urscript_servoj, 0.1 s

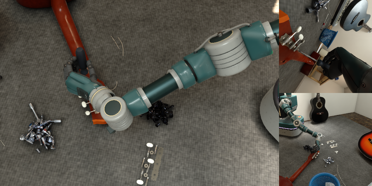R joints 50 26 -34 29 144 76 -162, 584 -571 148, -57 -79 -25, 82 -57 -8, 19, tips 4 28 123, 21 61 125, 4 63 126, -12 63 123, -27 63 109. Torso joints 9. Camera 823 -87 1004, -34 -33 -88, -80 60 8
servoj([0.8701, 0.4544, -0.5888, 0.5127, 2.5146, 1.3321, -2.8204])
rq_move(205)
set_thumb([0.004, 0.028, 0.123])
set_index([0.021, 0.061, 0.125])
set_middle([0.004, 0.063, 0.126])
set_ring([-0.012, 0.063, 0.123])
set_little([-0.027, 0.063, 0.109])
set_torso([0.009])

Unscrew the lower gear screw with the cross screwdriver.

servoj([0.8727, 0.4502, -0.5896, 0.5028, 2.5121, 1.3286, -2.8157])
rq_move(246)
set_thumb([0.010, 0.050, 0.117])
set_index([0.021, 0.051, 0.122])
set_middle([0.005, 0.057, 0.124])
set_ring([-0.013, 0.060, 0.122])
